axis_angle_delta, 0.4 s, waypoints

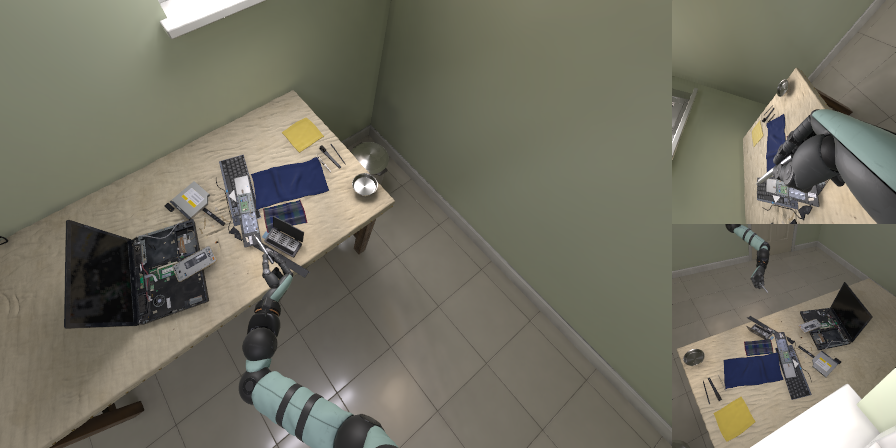R 521 3 1037, 99 -9 -7, -11 -82 -57, 0, tips 15 39 124, 21 53 125, 5 53 125, -12 43 55, -28 40 51. Base. Camera 246 -34 1777, 30 -22 -93, -59 -81 0

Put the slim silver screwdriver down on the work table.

position: 0.0 0.0 -10.0; thumb: 0.1 1.1 -0.4; index: 0.0 -0.8 -0.3; middle: 0.0 -0.6 -0.3; ring: 0.0 0.0 0.0; little: 0.0 0.0 0.0
base: 0.0 0.0 0.0
